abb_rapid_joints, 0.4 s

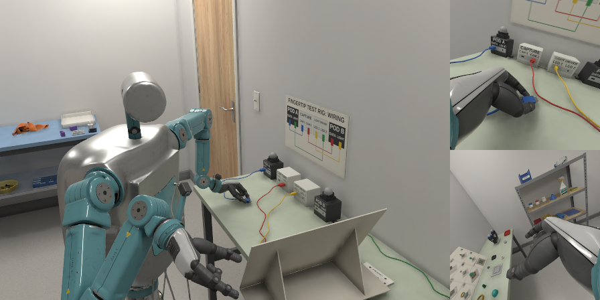R joints 28 46 9 141 15 -101 112, 483 -402 388, 89 19 -42, 21 -98 0, 57, tips 15 -2 124, 15 96 126, 6 44 74. L joints 22 93 -105 108 -56 -69 -128, 246 556 21, 78 -21 -59, -26 -97 1, 6, tips 16 -32 124, 15 -62 125, 7 -44 66. Torso joints 336. Base. Camera 663 -953 849, -30 89 -35, 95 30 -4
T_ROB_R: MoveAbsJ [28.4,46.3,8.6,140.9,14.8,-101.2,112.4], vmax, fine, tool0;
T_ROB_R: g_MoveTo 57.1;
T_ROB_R: Set_thumb [15.0,-2.5,124.4];
T_ROB_R: Set_index [15.1,95.7,125.5];
T_ROB_R: Set_middle [6.0,43.5,74.4];
T_ROB_L: MoveAbsJ [22.0,92.9,-105.1,107.9,-56.3,-68.5,-128.4], vmax, fine, tool0;
T_ROB_L: g_MoveTo 5.7;
T_ROB_L: Set_thumb [15.7,-32.3,123.9];
T_ROB_L: Set_index [15.3,-62.1,125.4];
T_ROB_L: Set_middle [6.6,-43.9,65.6];
Set_torso [335.6];
Set_base [0.0,0.0,0.0];

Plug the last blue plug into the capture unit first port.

T_ROB_R: MoveAbsJ [28.4,46.3,8.5,140.8,14.8,-101.3,112.4], vmax, fine, tool0;
T_ROB_R: g_MoveTo 56.8;
T_ROB_R: Set_thumb [15.0,-2.4,124.4];
T_ROB_R: Set_index [15.1,95.9,125.5];
T_ROB_R: Set_middle [5.7,43.6,74.1];
T_ROB_L: MoveAbsJ [23.4,100.1,-102.2,115.0,-50.6,-66.4,-130.5], vmax, fine, tool0;
T_ROB_L: g_MoveTo 0.0;
T_ROB_L: Set_thumb [16.6,-46.6,120.0];
T_ROB_L: Set_index [17.3,-47.8,120.3];
T_ROB_L: Set_middle [6.6,-45.1,62.9];
Set_base [-0.1,0.1,0.0];
